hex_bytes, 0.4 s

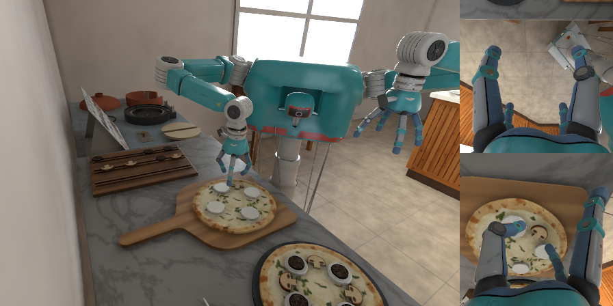R 40 439 724, -1 100 0, 99 1 -16, 47, tips 0 -30 123, 92 0 113, 0 30 123, -95 0 109. L 422 237 597, 0 100 0, -97 0 23, 126, tips 0 73 123, 73 0 123, 0 -73 123, -73 0 123. Base. Camera 1375, 3 46 89, 100 -6 0

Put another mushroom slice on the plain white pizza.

94D55E79D8007F8B0A9F4800800800800800800800800800800800800800800800800800800000800800800800800800800800800800800800800800800
